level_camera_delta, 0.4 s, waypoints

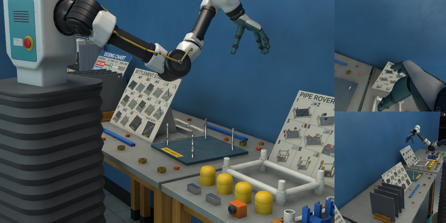R 297 195 1856, 0 100 0, 96 0 29, 96, tips 15 -12 123, 21 106 124, 4 106 125, -13 107 122, -28 104 102. Base. Camera 615, 0 22 98, 100 0 0

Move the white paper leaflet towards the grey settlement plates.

R499499499500500500500t500500500 B519556554
